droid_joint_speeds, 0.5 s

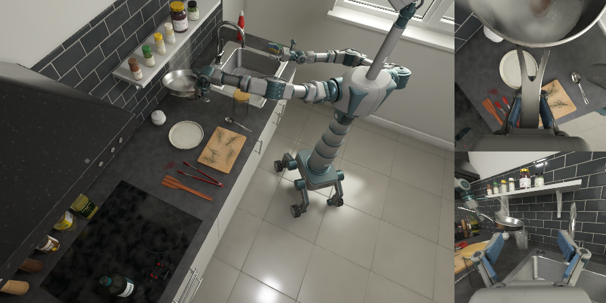R joints 73 -9 -85 75 -94 -14 -16, 458 375 289, 19 95 27, 98 -20 1, 96. L joints 28 124 -56 61 132 -65 138, 189 866 273, 25 24 -94, 24 -95 -18, 5. Torso joints 406. Base. Camera -852 961 1397, 51 -13 -85, -23 -97 1

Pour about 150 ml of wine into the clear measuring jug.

[0.00, 0.00, -0.03, -0.02, -0.04, -0.03, 0.06, 0.00, 0.64, 0.29, -0.59, 0.52, 0.25, 0.32, -0.04, 1.00, 0.010, 0.000, 0.000, 0.000]
